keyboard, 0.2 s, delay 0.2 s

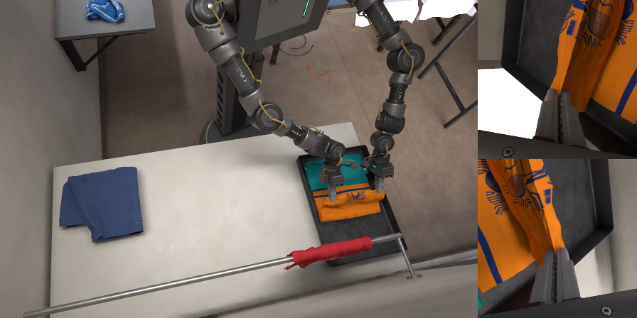R 458 1190 362, 14 68 -72, 14 -73 -67, 2. L 660 1190 403, 14 68 -72, -14 73 67, 2. Base. Camera 2089, 6 91 40, 100 -7 0

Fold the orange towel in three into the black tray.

R> a1 f8 w8 i1 x2 L> a1 f9 w8 x2
